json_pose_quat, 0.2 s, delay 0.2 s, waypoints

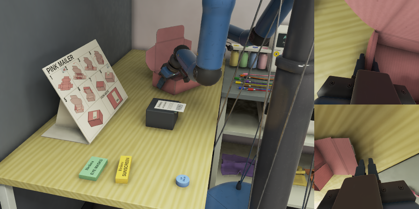R 558 -293 36, -4 22 -97, 15 -96 -23, 12. L 513 105 26, 51 11 -85, 22 -98 1, 15. Base. Camera -668 978 617, 73 -53 -43, -57 -82 3
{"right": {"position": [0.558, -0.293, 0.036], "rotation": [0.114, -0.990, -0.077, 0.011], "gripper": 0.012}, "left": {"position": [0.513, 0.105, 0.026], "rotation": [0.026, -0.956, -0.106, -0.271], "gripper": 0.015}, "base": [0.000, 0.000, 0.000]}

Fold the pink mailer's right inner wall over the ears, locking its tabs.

{"right": {"position": [0.561, -0.270, 0.046], "rotation": [0.159, -0.984, -0.079, 0.013], "gripper": 0.057}, "left": {"position": [0.512, 0.106, 0.024], "rotation": [0.031, -0.956, -0.107, -0.273], "gripper": 0.008}}
